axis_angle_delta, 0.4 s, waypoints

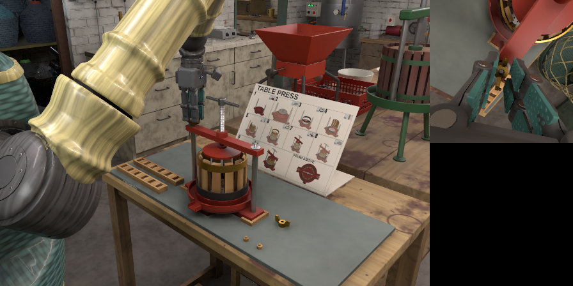R 709 -16 263, 0 1 -100, -99 -12 0, 19. Base. Camera -211 -692 652, 77 50 -39, 55 -84 0

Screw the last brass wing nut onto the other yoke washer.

position: 0.0 0.0 0.7; rotation: -0.03 -0.03 -1.00 0.4; gripper: 2.4
base: 0.0 0.0 0.0
